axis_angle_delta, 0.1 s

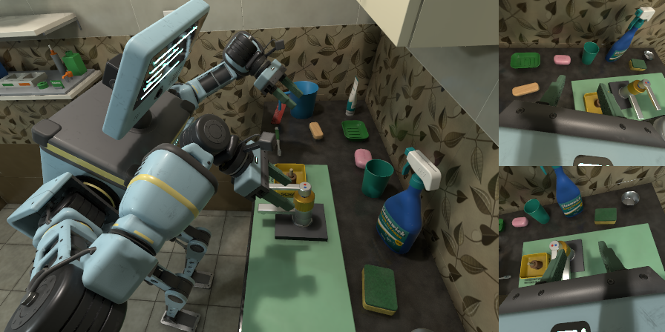R 533 -129 233, 69 14 -71, 20 -98 -1, 60. L 517 222 260, 77 -16 -61, -20 -98 0, 60. Base. Camera 572 -519 662, -21 72 -67, 97 22 -7

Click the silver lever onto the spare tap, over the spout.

right position: -0.5 -1.8 0.6; rotation: 0.09 -0.98 0.20 4.7
left position: 0.0 0.0 0.0; rotation: 0.60 0.59 0.54 0.1
base: 0.0 0.0 0.0
